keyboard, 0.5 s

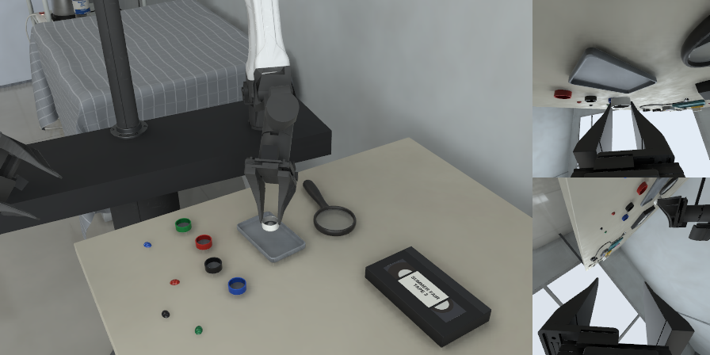R -395 561 826, 86 18 -47, 46 -67 58, 75. L -15 673 894, -15 65 -74, 98 -1 -21, 31. Camera 727, -2 55 84, 100 4 0

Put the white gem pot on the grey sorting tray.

L> a2 f12 w7 q1 x2
